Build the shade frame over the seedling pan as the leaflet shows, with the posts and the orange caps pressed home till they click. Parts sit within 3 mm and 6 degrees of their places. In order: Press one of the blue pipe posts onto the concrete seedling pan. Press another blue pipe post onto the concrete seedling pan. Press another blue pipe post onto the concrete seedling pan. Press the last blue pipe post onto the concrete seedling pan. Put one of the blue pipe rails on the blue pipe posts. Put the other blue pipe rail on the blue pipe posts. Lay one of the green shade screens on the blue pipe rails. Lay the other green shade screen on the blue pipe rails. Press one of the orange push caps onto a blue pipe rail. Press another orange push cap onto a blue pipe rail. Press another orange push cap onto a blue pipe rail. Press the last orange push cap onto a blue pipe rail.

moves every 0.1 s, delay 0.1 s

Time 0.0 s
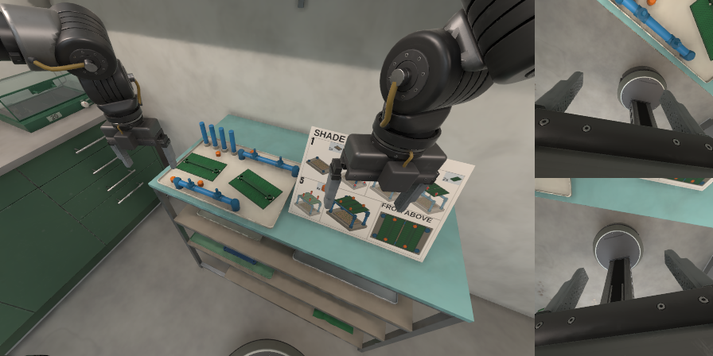C546 R540573307500600500600500496110e602495300 L422595354500600500600500496110e385510308 E503546

hold
R500498500 L500498500
R500493500e500493500 L500493500e500493500
R500486500e500486500 L500486500e500486500
R500480499e500481500 L500480499e500480500
R500475499e500477498 L500475499e500477499
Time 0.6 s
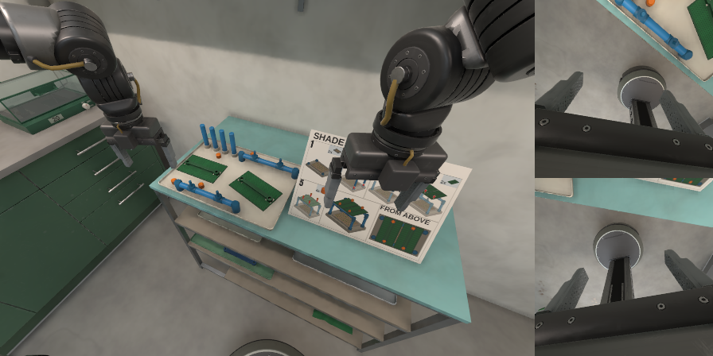C546 R540573307500600500600500496110e602495300 L422595354500600500600500496110e385511307 E503546

R500475500e500477498 L500475499e500477499
R500478500e500479499 L500478500e500479500
R500480500e500480500 L500480500e500480500
R500480500e500480500 L500480500e500480500
R500480500e500480500 L500480500e500480500
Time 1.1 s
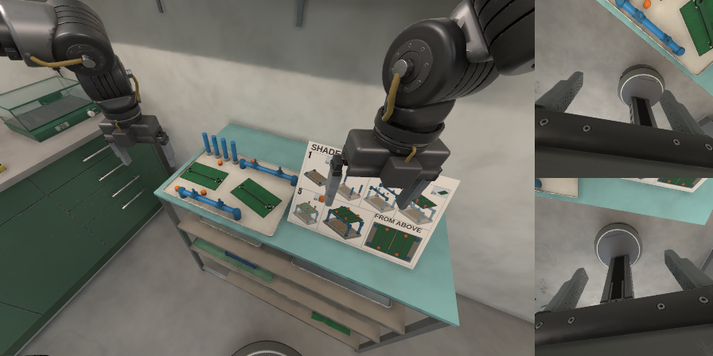C546 R540571307500600500600500496110e602495299 L422594354500600500600500496110e385510307 E503546

R501480499e500480500 L500479500e500480500
R500480499e500480500 L500480500e500480501
R500480500e500480500 L500480499e500480500
R500480500e500480500 L500480500e500480500
R500481500e500481501 L500481500e500480500
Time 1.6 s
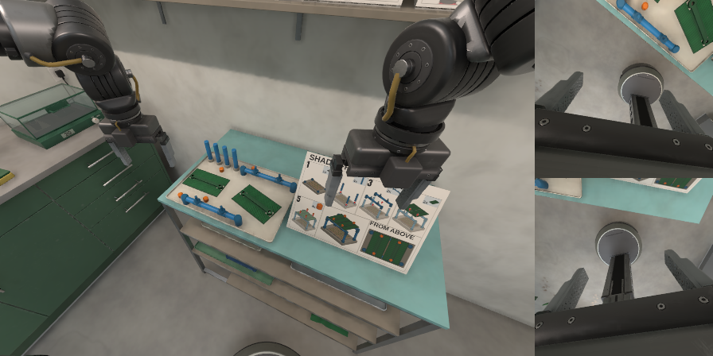C546 R540571307500600500600500496110e602495299 L422593354500600500600500496110e385510307 E503546

R500482500e500481501 L500482500e500481501
R500485500e500482503 L501485500e500482502
R500490500e500488503 L500490500e499488502
L500497500
hold
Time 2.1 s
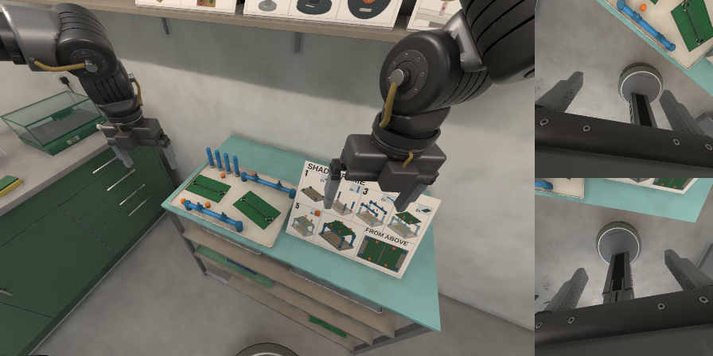C546 R540573307500600500600500496110e602495300 L422596354500600500600500496110e385510308 E503546

R500500500
hold
hold
L500499499 B500500503
B500500511
B500500525
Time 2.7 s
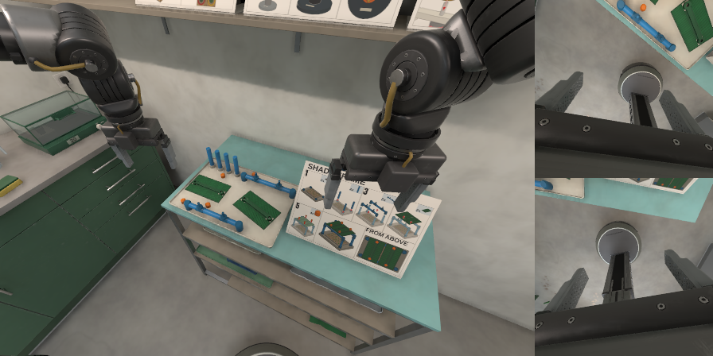C546 R540573307500600500600500496110e602495300 L422595354500600500600500496110e385510308 E503546

L498500500 B500500539
R497499500 B500500551
L496500499 B500500561
B500500569
B500500572
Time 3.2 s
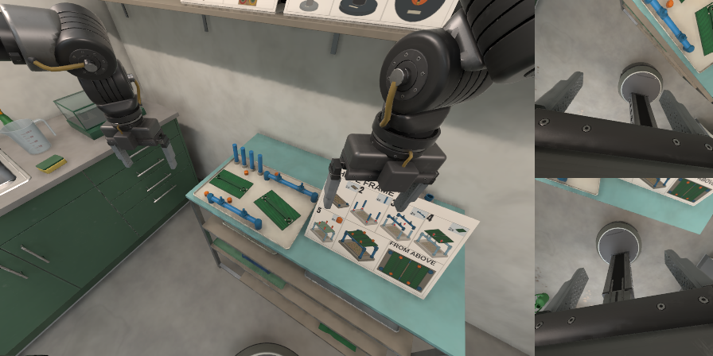C546 R540573307500600500600500496110e602495300 L422595354500600500600500496110e385510307 E503546

R500500499 B500500574
B500500574
R500500500 L500499499 B500500572
B500500565
L500500499 B500500556
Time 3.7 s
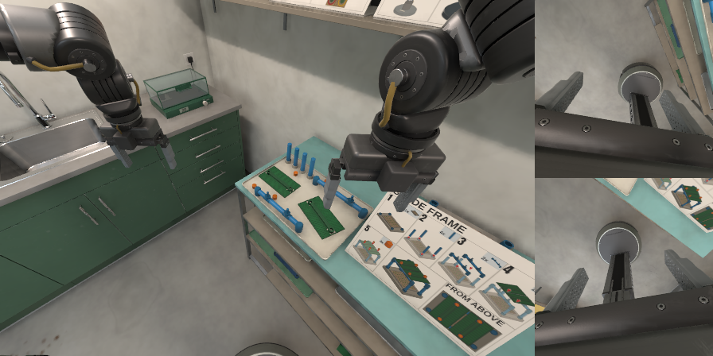C546 R540573307500600500600500496110e602495300 L422595354500600500600500496110e385510307 E503546

B500500546
R503500499 L503499500 B500500533
B500500520
B502500508
L503500501 B509500502
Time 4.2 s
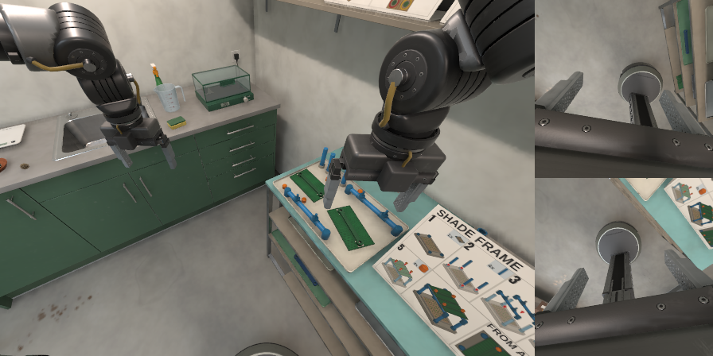C546 R540573307500600500600500496110e603495300 L422595354500600500600500496110e385510308 E503546

B522500503
B535500507
R500502507 L499503507 B546500509
B554501511
B559501512
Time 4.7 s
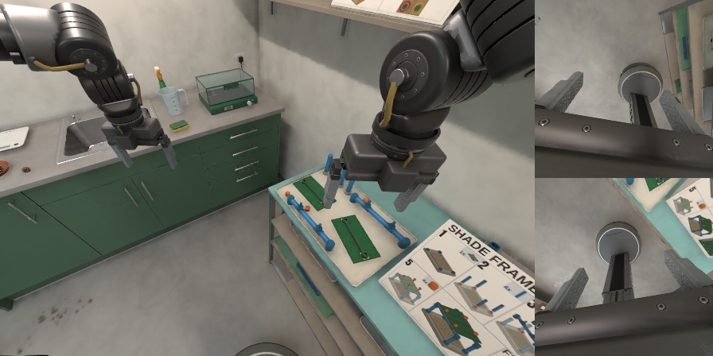C546 R540573307500600501600500496110e602495302 L422595355500600501600500496110e385510309 E503546

B559501511
B556500509
B548500509
B539500508
B527500507
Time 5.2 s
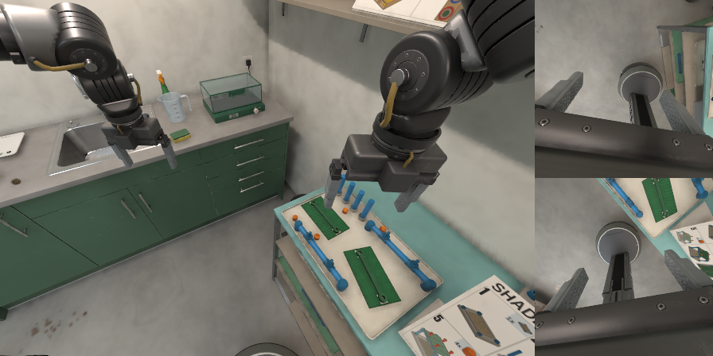C546 R540573306500600500600500496110e602495299 L422596354500600500600500496110e385510307 E503546

B514500503
R499498495
hold
hold
hold
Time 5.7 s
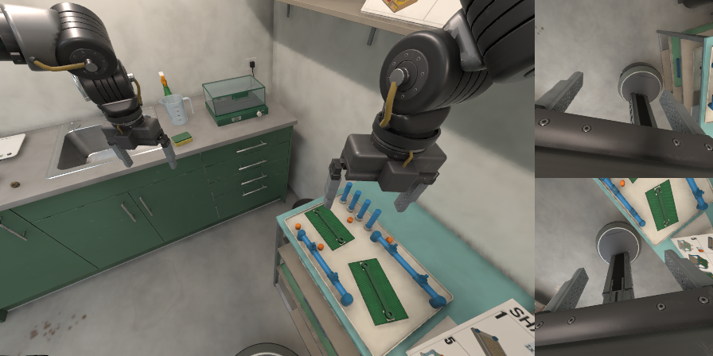C546 R540573307500600500600500496110e602495300 L422595354500600500600500496110e385510308 E503546

hold
hold
hold
hold
hold
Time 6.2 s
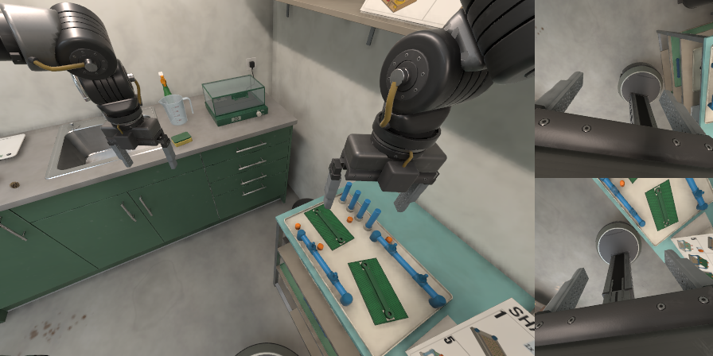C546 R540573306500600500600500496110e602495299 L422596354500600500600500496110e385510307 E503546

hold
E497500
E481501
E453503
E420505
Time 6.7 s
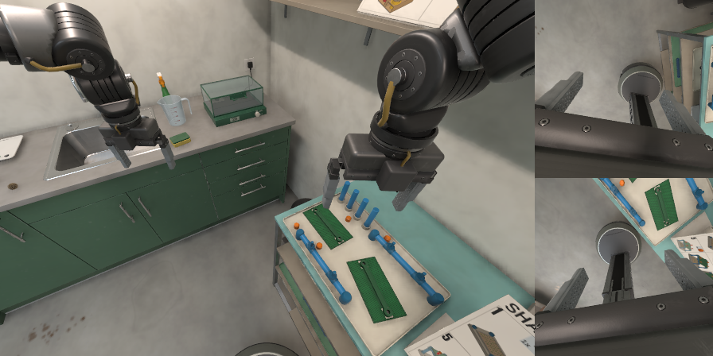C546 R539573307500600500600500498110e601495302 L420595353500600500600500498110e384510305 E502546

E390507
E366509
E352510
E348510
E356509
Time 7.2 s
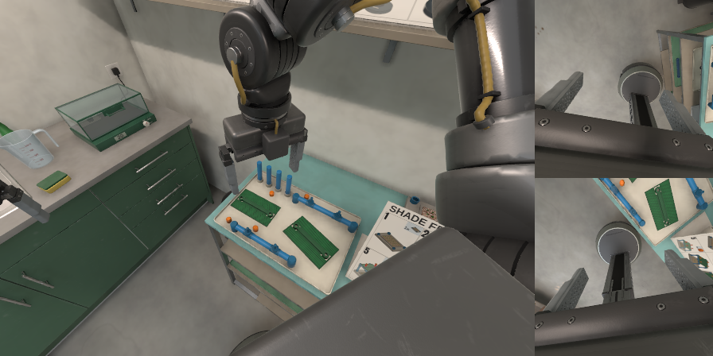C548 R491572317500600500585500553110e546494346 L367595290500600500585500553110e362509231 E469548

E375508
E403506
E438504
hold
hold
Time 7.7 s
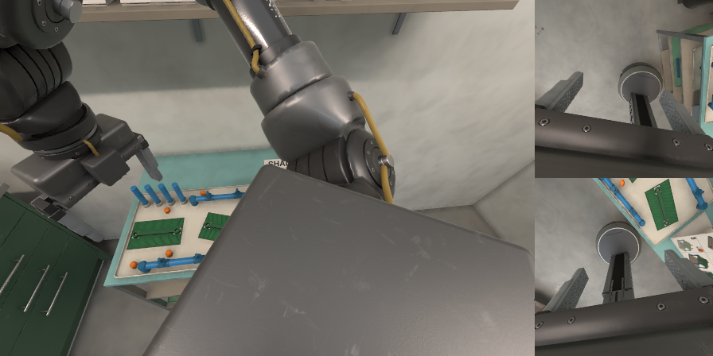C550 R443572295500600500537500593110e469493352 L358594200500600500537500593110e390509149 E433551

hold
hold
hold
hold
R495508507500502500460e503499502
R488517515500504500460e506497503
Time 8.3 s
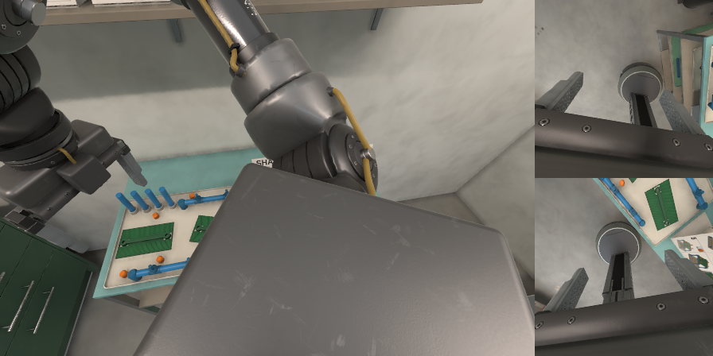C551 R440572293500600500533500594110e464493350 L360594194500600500533500594110e394509145 E430551

R483523523500509500460e504503506
R480527527500515500500e498513511
R479530529500518500460
R478530529500519501460
R478529529500519501472
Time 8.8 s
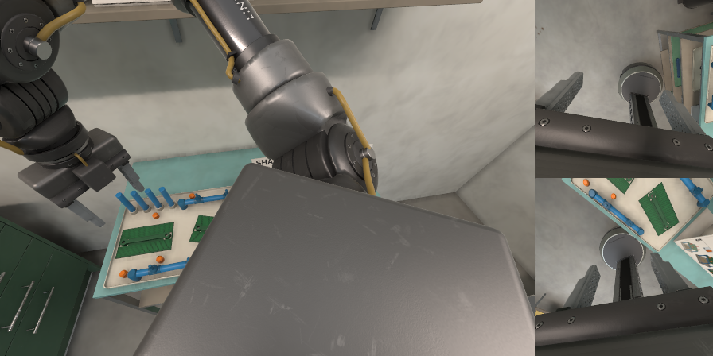C551 R431584304501600500551500586066e464498354 L360594194500600500533500594110e394508145 E430551

R479529528500519501500
R479530529501520501500
R479529529501519500500
R478529529500519500500
R477529530500519501500
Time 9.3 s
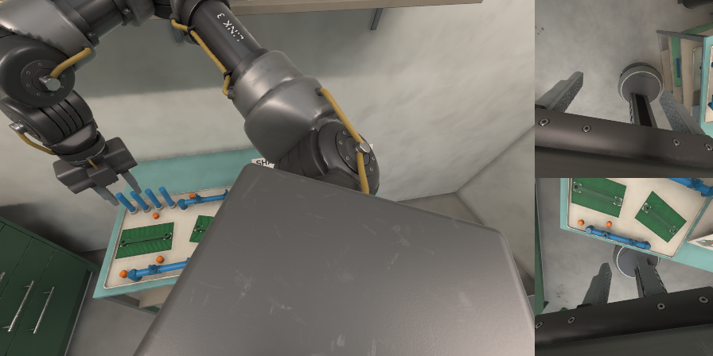C551 R419600319501600500578500563038e460511361 L360594194500600500533500594110e394508145 E430551

R478529530501520501500
R479528530501520501500e494520504
R479528530500519501500e493519502
R479528530500519501500
R481529531500519500500
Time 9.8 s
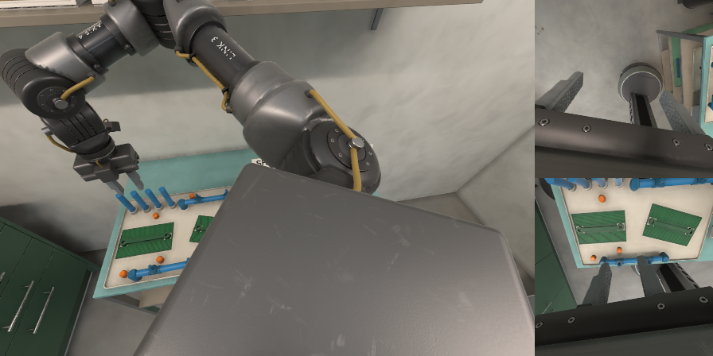C551 R408616335500600500595500531038e457523364 L360594194500600500533500594110e394509145 E430551

R482529532500519500500
R485529532500519501500e495528503
R488530533501519501500
R495531532501519501500
R500532531500519501500
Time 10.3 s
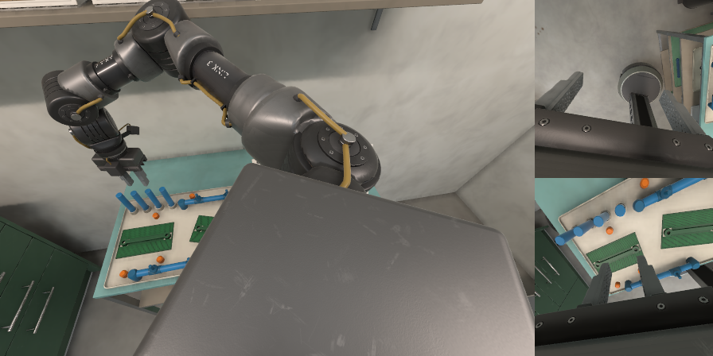C551 R399631353500600500600500497038e454537365 L360594194500600500533500594110e394509145 E430551

R506534528500518501500
R509535523500515500500
R508532514500510500500
R504526506500505501500
R502514501
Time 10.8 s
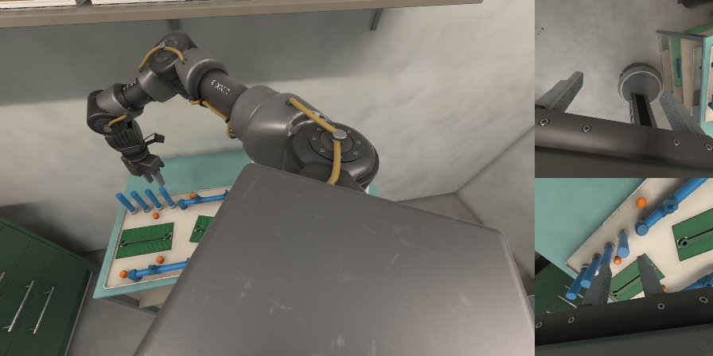C551 R401649366500600500595499468038e455550367 L360594194500600500533500594110e394509144 E430551

hold
hold
hold
R499509500
R499519500
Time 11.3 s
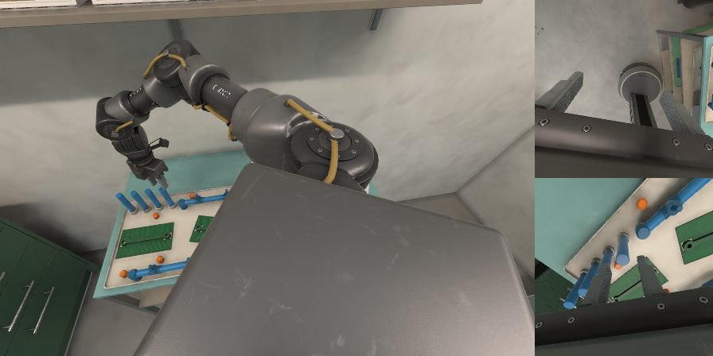C551 R402653367499600500595500467038e455553368 L360594194500600500533500594110e394509145 E430551

R499528500
R499531500
R500528500
R500523500
R500518500
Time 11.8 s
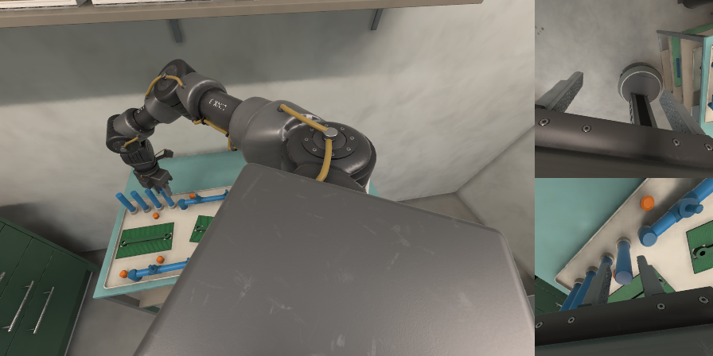C551 R401666366500600500595500467038e453562364 L360594194500600500533500594110e394509145 E430551

R500514500
R500508500
hold
hold
R501499500500500500462
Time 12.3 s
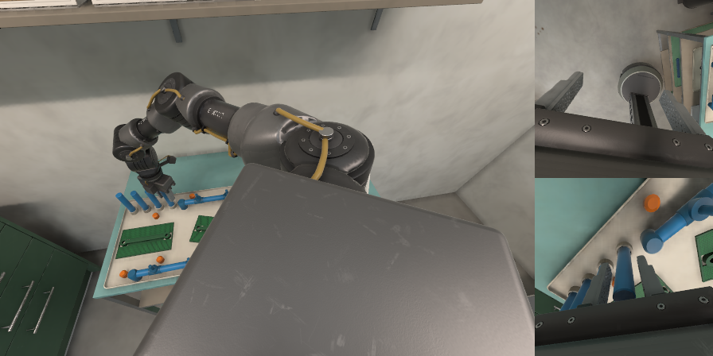C551 R401673366500600500595500467038e451567362 L360594194500600500533500594110e394509145 E430551

hold
R500500500
hold
R500498500
R500488500
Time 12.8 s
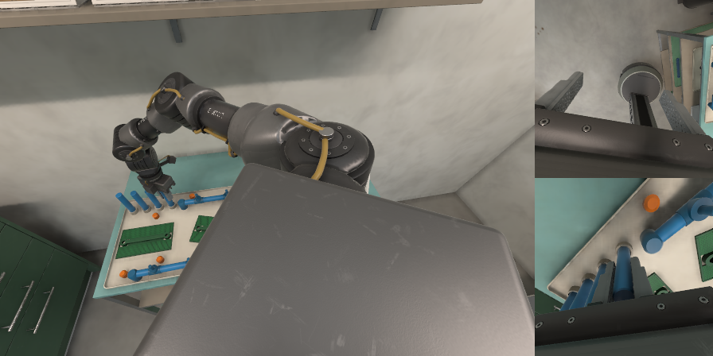C551 R401673367500600500595500467021e451567362 L360594194500600500533500594110e394509145 E430551

R501476502
R507470507500502500500
R516472514500504500500
R528480524500508500500
R537489532500512499500
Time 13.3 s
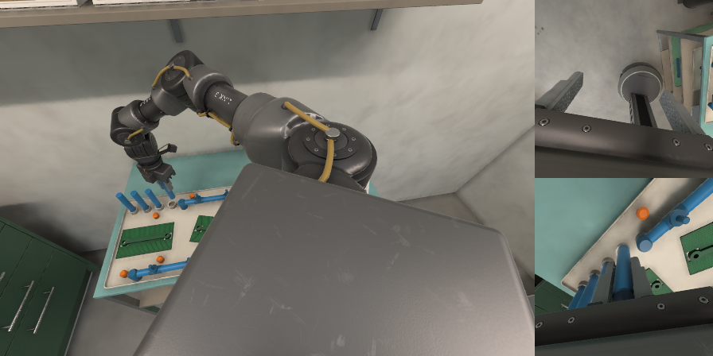C551 R406660371499600500593501463021e457558368 L360594194500600500533500594110e394509145 E430551

R542496536499515499500
R543501536499516500500
R545504536500517500500
R545506534500517500500
R546506532500517500500
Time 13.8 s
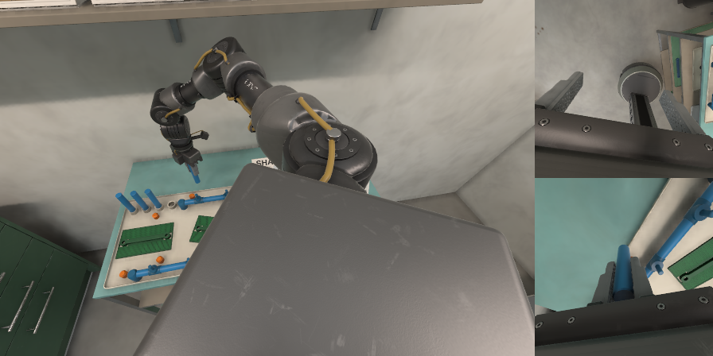C551 R428660390500600500579500438021e477556381 L360594194500600500533500594110e394509144 E430551

R547506532500517500500
R548505530500517500500
R550504527500516499500
R552501521500516499500
R553498515501517500500
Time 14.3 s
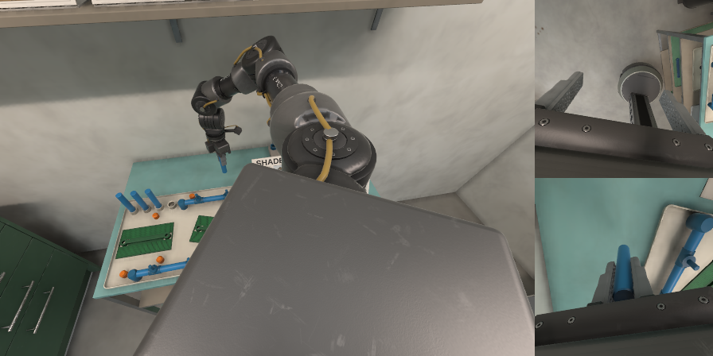C551 R454663406500600499556499417021e499557388 L360594194500600500533500594110e394509144 E430551

R555493507501517500500
R556490501500517500500
R556488496499517500500
R555487494499517500500
R555487494500517500500
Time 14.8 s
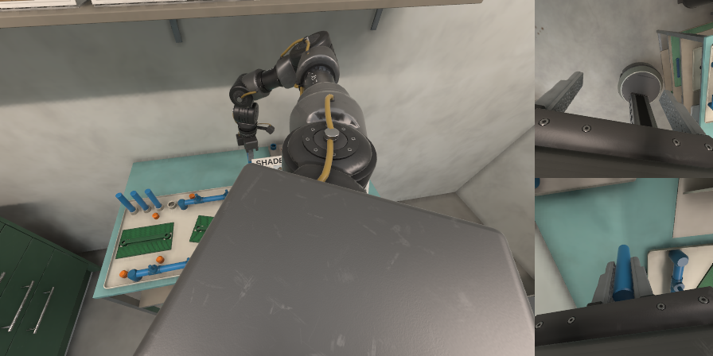C551 R483658409500600500527500404021e527555390 L360594194500600500533500594110e393509145 E430551

R556489496500517500500
R556491499500516500500e551500482
R556493502499516499500e548503479
R556495505499517499500
R556496508500517499500
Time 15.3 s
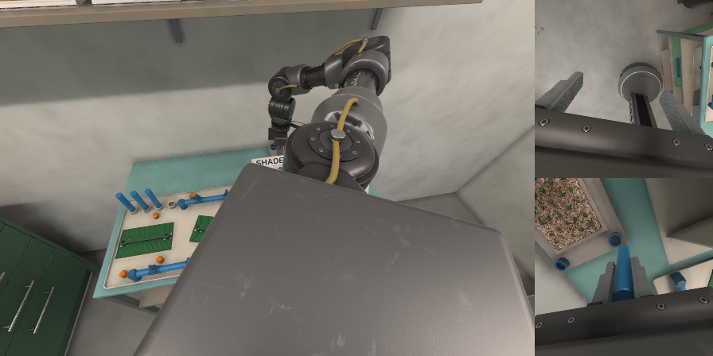C551 R513653409500600500496500400021e556554382 L360594194500600500533500594110e393509145 E430551

R556497511500517500500
R556498512500517500500e528501482
R555499513500517500500e524502482
R555500514501517500500e519500487
R555501515501516499500e514499488
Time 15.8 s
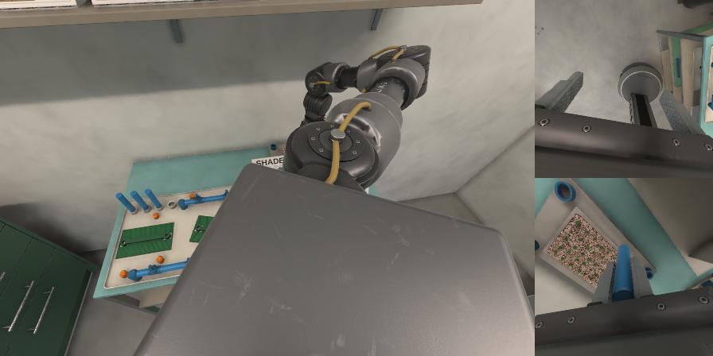C551 R543652415499600499465499406021e573555372 L360594194500600500533500594110e393508145 E430551

R555502516500516499500e507501494
R551504515500513500500e503503499
R546505515500509500500e498503501
R535506512501504499500e496504502
R523505508
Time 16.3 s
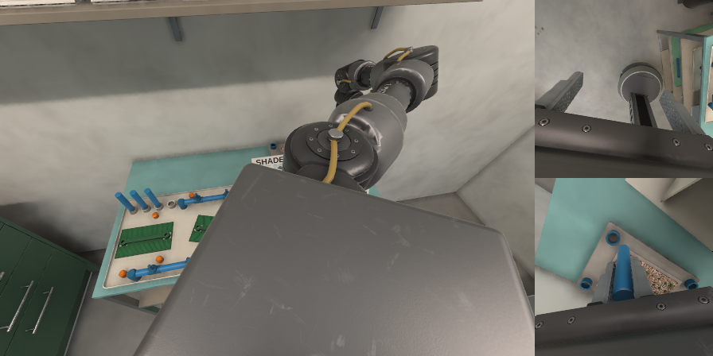C551 R570652423499600499444499417021e577554369 L360593194500600500533500594110e394508145 E430551

R511503504
hold
hold
hold
R499508499
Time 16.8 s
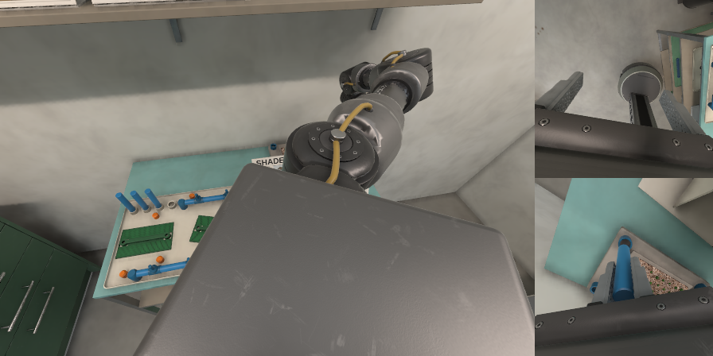C551 R574655425500600500444500417021e575556370 L360594194500600500533500594110e394508145 E430551

R498515499
R498516500
R499513500
R499511499
R500511499
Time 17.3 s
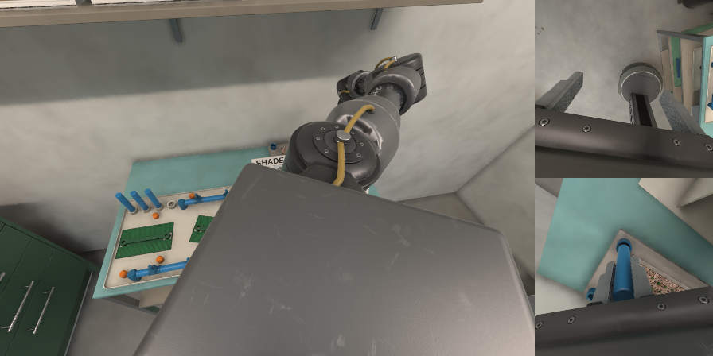C551 R574662424500600500444500417021e574559371 L360594194500600500533500594110e394508144 E430551

R500513500
R500515500
R500514501e496516499
R500511500e498520499
R500511500e498516500
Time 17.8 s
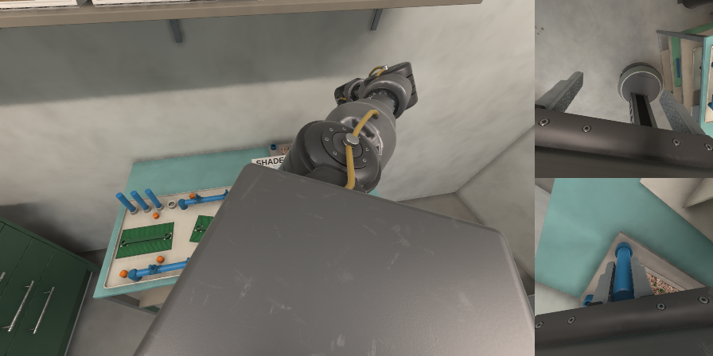C550 R574668425500600500444500417021e571564373 L360594194500600500533500594110e394509145 E430551

hold
R500504500
R500498500
R500497500
hold
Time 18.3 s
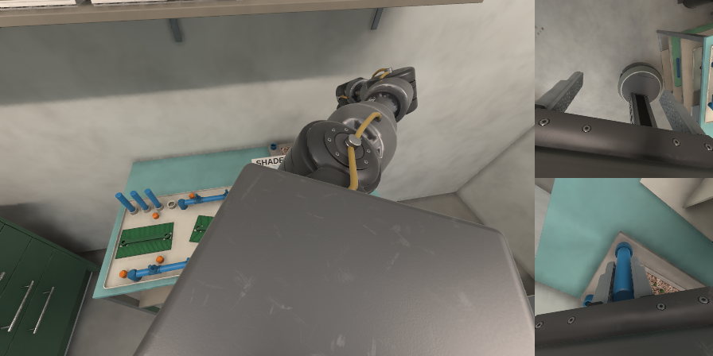C551 R574667424500600500444500417021e572566371 L360594194500600500533500594110e393508144 E430551

hold
hold
R499497500499500500517
hold
hold
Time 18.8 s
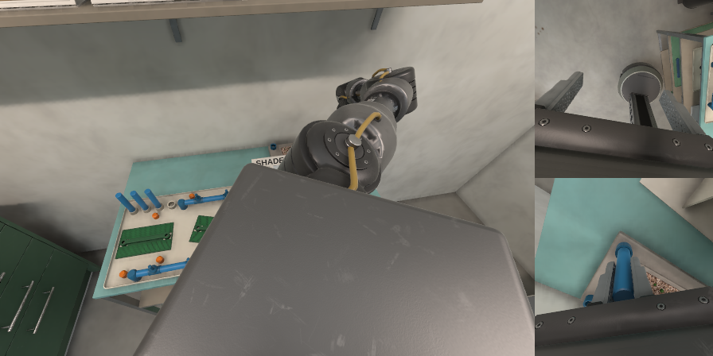C551 R574667424500600500444500417021e572566371 L360594194500600500533500594110e393508144 E430551

hold
hold
hold
R500498500
R500488500
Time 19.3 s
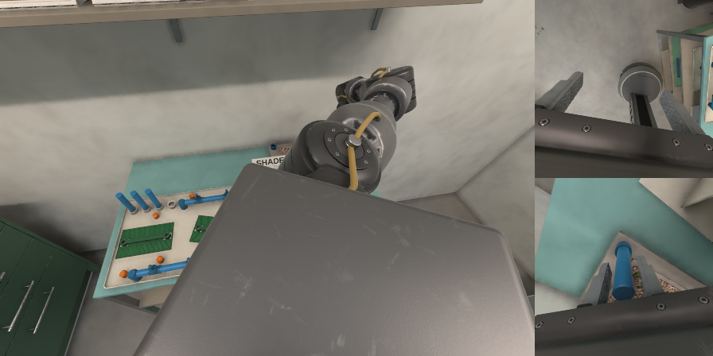C551 R574667424500600499444499417038e572565372 L360594194500600500533500594110e394508145 E430551

R500475499
R498462500
R493455502
R481458505
R468465510e490477508
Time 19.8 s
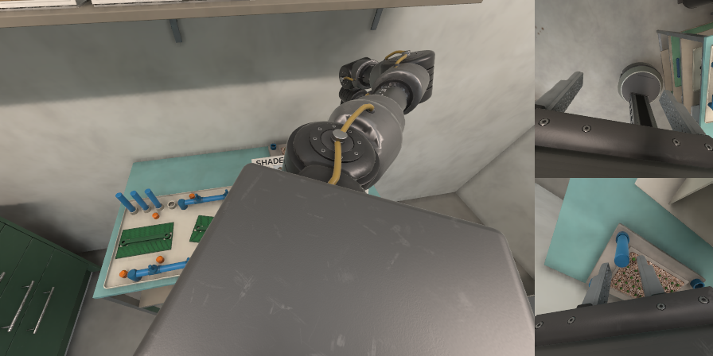C551 R571649425500600500444500417038e576556370 L360594194500600500533500594110e393509145 E430551

R456476512e483481515
R448486511e478487517
R445493509e476494517
R445498505e475496516
R445502499
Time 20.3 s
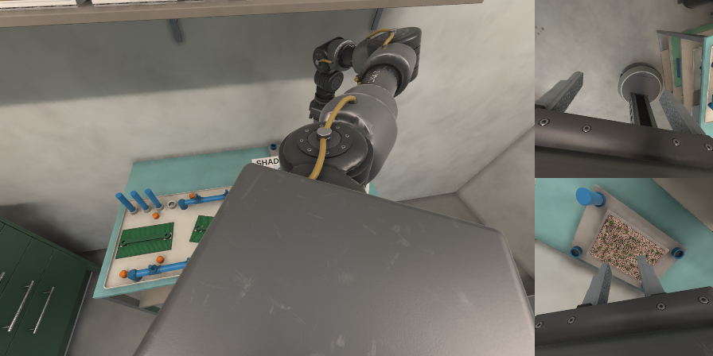C551 R546640430500600500444500417038e567548376 L360594194500600500533500594110e394508144 E430551

R446505494
R446506488
R449507481
R451508475
R454509470
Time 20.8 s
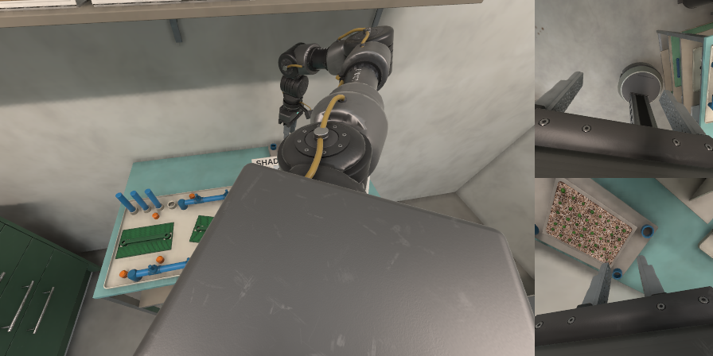C551 R518643424500600500444500417038e556549382 L360594194500600500533500594110e394508145 E430551

R456508468
R457508466
R457508466
R456508466
R456506467500500500500
